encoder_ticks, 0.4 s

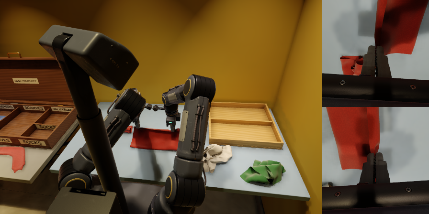R joints -15 41 2 91 -29 51 -56, 523 -102 880, 11 0 -99, 99 -1 11, 2. L joints -55 67 -72 89 -132 -60 69, 534 104 880, 11 0 -99, -99 1 -11, 1. Torso joints 465. Base. Camera -358 -233 1634, 81 17 -56, 16 -98 -7
1879,2511,2066,3088,1717,2624,1416,2,1423,2806,1230,3056,545,1364,2830,1,465,0,0,2048

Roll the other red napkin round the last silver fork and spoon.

1903,2596,2055,3027,1702,2579,1405,0,1492,2864,1271,2992,582,1401,2827,0,465,0,0,2048
